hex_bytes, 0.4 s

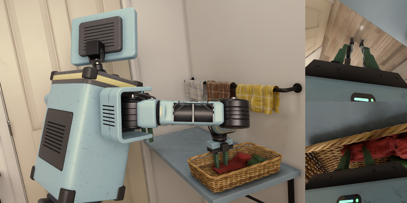R 256 522 1071, -1 100 0, 94 1 34, 36. L -76 410 1236, 1 100 0, 58 0 -81, 49. Base. Camera 1352, -2 17 98, 99 13 0

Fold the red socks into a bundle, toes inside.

7FF80084A800800800AD38008008008008008008DE800800800
